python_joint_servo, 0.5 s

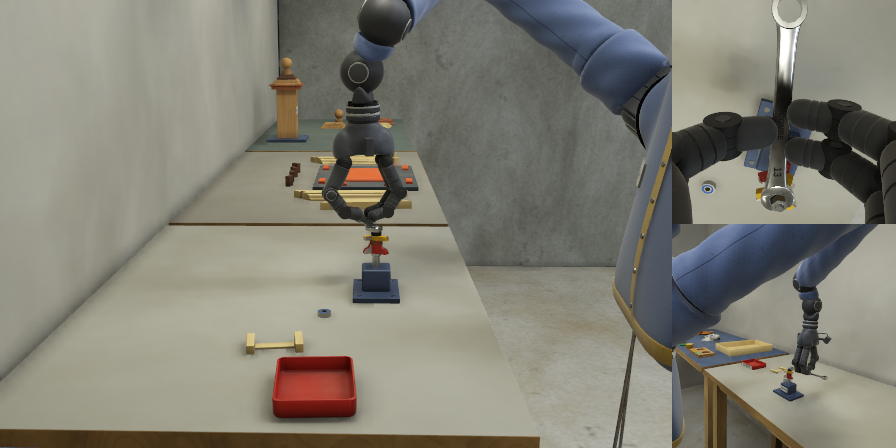R joints 133 33 -123 125 -65 26 -23, 607 -147 117, -3 -1 -100, -94 -34 3, 5, tips 0 -16 159, 15 11 161, -15 11 161. Torso joints 563. Base. Camera 447 1229 440, 15 -96 -23, -99 -15 -1
arm.servo_j([2.319, 0.572, -2.148, 2.185, -1.130, 0.449, -0.395])
arm.gripper.move(0.005)
arm.move_thumb(0.000, -0.016, 0.159)
arm.move_index(0.015, 0.011, 0.161)
arm.move_middle(-0.015, 0.011, 0.161)
torso.move(0.563)
base.move(0.000, 0.000, 0.000)

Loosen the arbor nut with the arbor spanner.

arm.servo_j([2.316, 0.562, -2.142, 2.184, -1.127, 0.451, -0.418])
arm.gripper.move(0.000)
arm.move_thumb(0.000, -0.004, 0.152)
arm.move_index(0.015, 0.001, 0.155)
arm.move_middle(-0.015, 0.001, 0.155)
